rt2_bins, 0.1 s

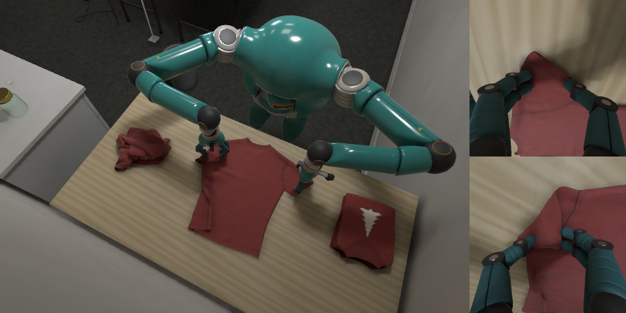R 424 -129 31, -1 0 -100, -50 87 0, 40, tips 0 -28 145, 12 28 147, -12 28 146. L 382 213 18, -1 0 -100, 100 -2 -1, 51, tips 0 34 145, 12 -33 147, -12 -33 147. Base. Camera 818 139 950, -41 -18 -90, -43 90 1

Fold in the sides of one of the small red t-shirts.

0 128 128 127 128 128 128 173 128 128 128 128 128 128 128 128 128 128 128 128 128 128 128 153 128 128 128 128 128 128 128 128 128 128 128 128
